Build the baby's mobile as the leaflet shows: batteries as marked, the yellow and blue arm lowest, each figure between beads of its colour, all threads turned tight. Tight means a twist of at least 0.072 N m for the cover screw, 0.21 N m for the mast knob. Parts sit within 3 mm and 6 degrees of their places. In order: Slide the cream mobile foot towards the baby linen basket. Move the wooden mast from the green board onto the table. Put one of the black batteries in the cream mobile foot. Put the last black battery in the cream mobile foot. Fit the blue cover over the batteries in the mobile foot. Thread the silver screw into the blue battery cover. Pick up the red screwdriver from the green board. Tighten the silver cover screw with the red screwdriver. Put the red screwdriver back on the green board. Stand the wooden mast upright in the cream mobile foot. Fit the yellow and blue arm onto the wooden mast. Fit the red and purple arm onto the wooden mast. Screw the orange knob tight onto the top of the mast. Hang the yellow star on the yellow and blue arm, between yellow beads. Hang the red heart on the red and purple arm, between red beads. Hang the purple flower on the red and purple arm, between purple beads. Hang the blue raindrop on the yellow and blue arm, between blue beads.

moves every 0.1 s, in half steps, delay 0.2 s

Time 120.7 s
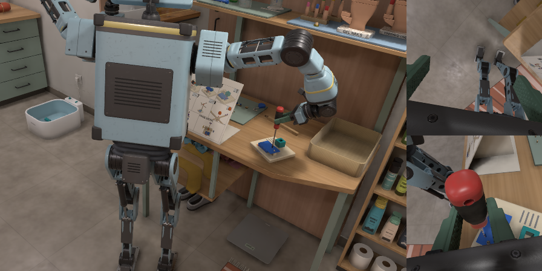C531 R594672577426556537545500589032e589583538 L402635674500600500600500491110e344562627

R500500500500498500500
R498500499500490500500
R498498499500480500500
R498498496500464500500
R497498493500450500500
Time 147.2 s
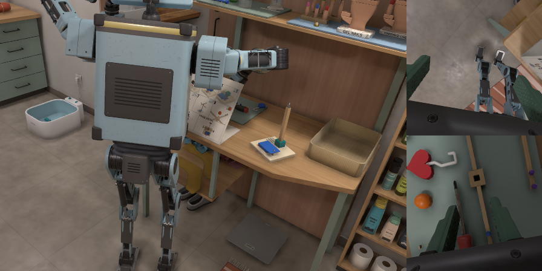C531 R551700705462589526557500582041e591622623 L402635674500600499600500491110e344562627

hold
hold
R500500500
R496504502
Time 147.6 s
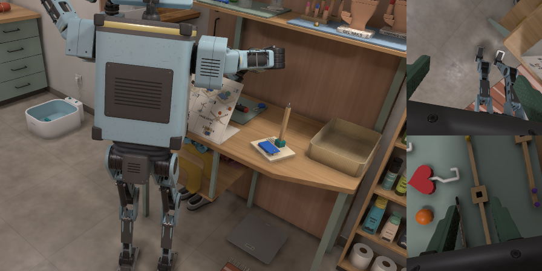C531 R548700707461588526557500582041e591622624 L402635674500600500600500491110e344562627

R492512509
R485524516
R479536522
R479542522
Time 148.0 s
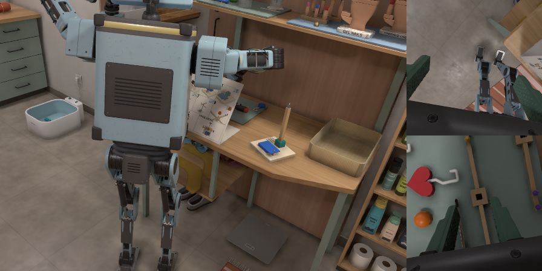C531 R546703708461588526557500582041e589624626 L402635674500600500600500491110e344562627

R483544515
R492540509
R498534503
R499528502
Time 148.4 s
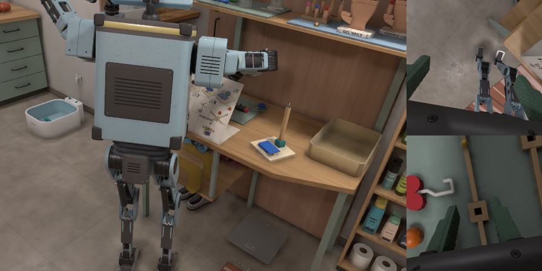C531 R543711712461588526557500582041e585628630 L402635674500600499600500491110e344562627

R500520500
R500510500
hold
hold
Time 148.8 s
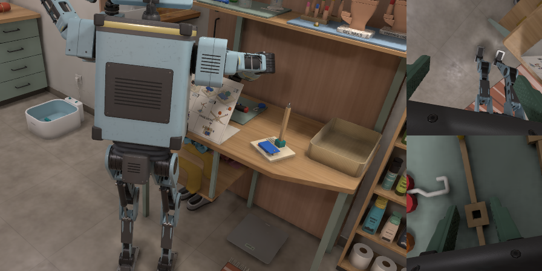C531 R543717712461588526557500582041e583632632 L402635674500600499600500491110e344562627

hold
R500502500500500500493
hold
R500500500500500500493
R500500500500500500493
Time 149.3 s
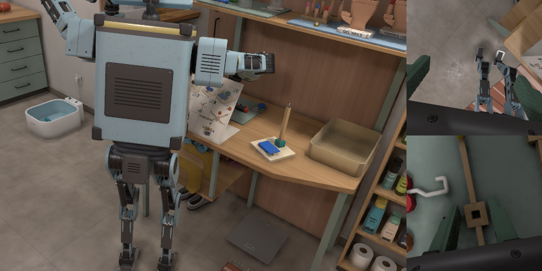C531 R543717712461588527557500582034e583632632 L402635674500600499600500491110e344562627

R500500500500500500493
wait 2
R500500500500500500493
R500496500
R500490500e502486501
R501476498
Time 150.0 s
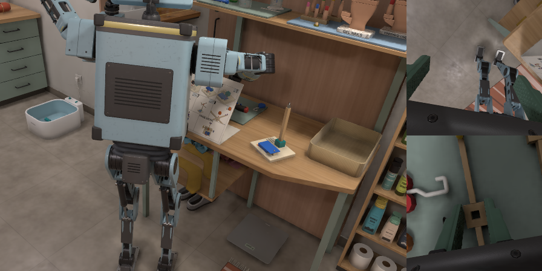C531 R543717712461588527557500582027e583632632 L402635674500600499600500491110e344562627

R501456498
R510446488498502499500
R524440473497504498500
R543442451493506496500
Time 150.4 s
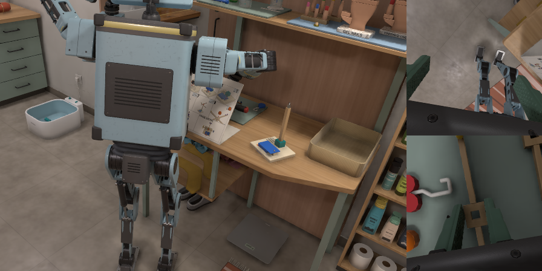C531 R543710712462588527557500582027e585626630 L402635674500600499600500491110e344562627

R559446433490508494500
R571452422487510494500
R572454420486510496500
R573452418486508496500e537472422
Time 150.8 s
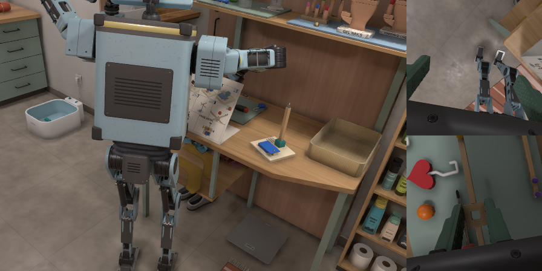C531 R553698700466591524561502579027e595618616 L402635674500600499600500491110e344562627

R573450418488508497500
R571452417489510498500
R570454414490510501500
R569456413493512503500
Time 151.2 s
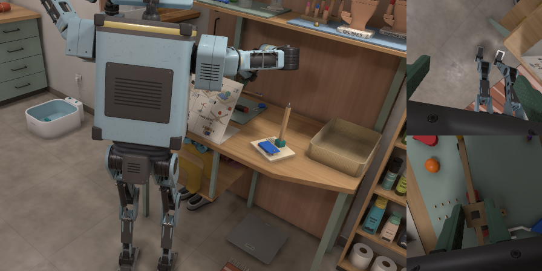C531 R569687683470594518567507574027e603614598 L402635674500600499600500491110e344562627

R565458411498512503500
R562462409501512506500
R562464409505512508500
R563470407506512509500
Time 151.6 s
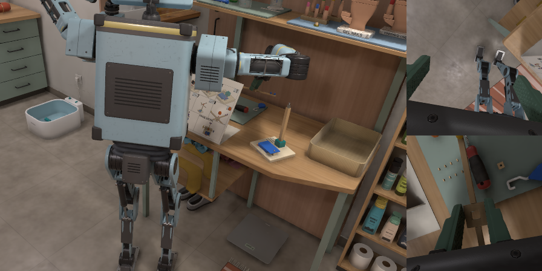C531 R582679666471594517572510568027e605615581 L402635674500600499600500491110e344562627

R565472408509512508500e478528389
R566474409512512507500e471532396
R567474412513512506500e465528405
R570474414512512503500e464524418
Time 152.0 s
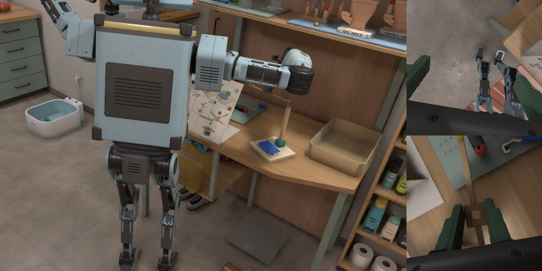C531 R596672646467591525578510562027e603620556 L402635674500600499600500491110e344562627

R573480414512510503500
R572476415513510501500
R570474412512510500500
R559474407508510498500e468514454
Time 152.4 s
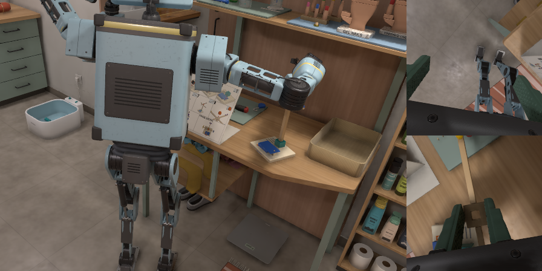C531 R613666625467586539583506555027e593626535 L402635674500600499600500491110e344562627

R543472402505510496500e463512451
R516470406500506493500e459504448
R489472413494504491500e454496445
R470476431491502492500e459492453
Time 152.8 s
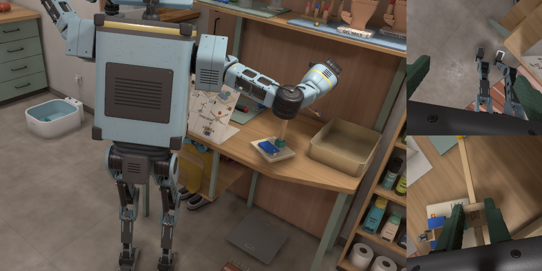C531 R624660608471584546587502550027e587628527 L402635674500600500600500491110e344562627

R467484455490500496500
R476492478494500498500
R490498494
hold
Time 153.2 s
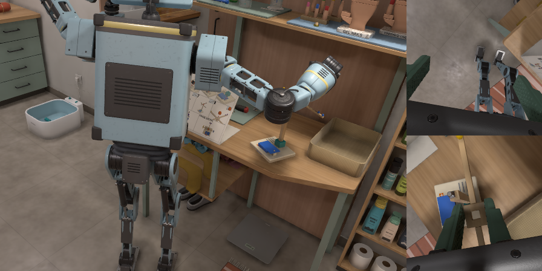C531 R619655592477588542588500548027e579627517 L402635674500600500600500491110e344562627

hold
R491500499
R482500498500498500500
R475502503
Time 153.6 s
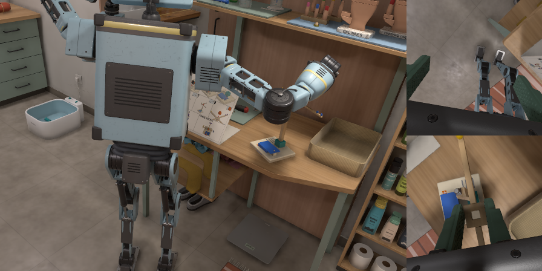C531 R618655591477588541588500548027e578627516 L402635674500600499600500491110e344562627

R469504509
R469504519
R476502527e504506505
R484502525e506506506
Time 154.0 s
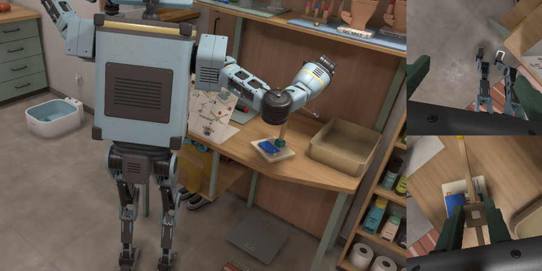C531 R613655592477588541587500549027e575627514 L402635674500600499600500491110e344562627

R491502518e506504506
hold
R499500502
hold
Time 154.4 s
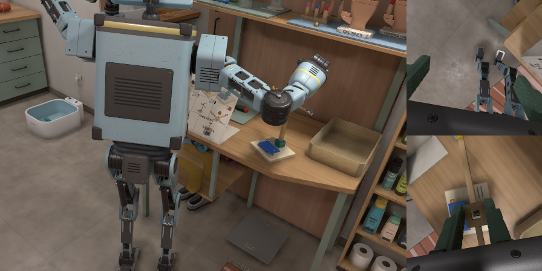C531 R609656597477588541587500549027e576628515 L402635674500600499600500491110e344562627

hold
hold
R500502500
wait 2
R500504500
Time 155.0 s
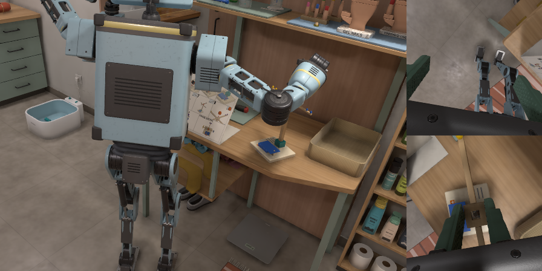C531 R609656597477588541587500549027e576628515 L402635674500600499600500491110e344562627

R498506499
R498510499
R500514500
R502518501
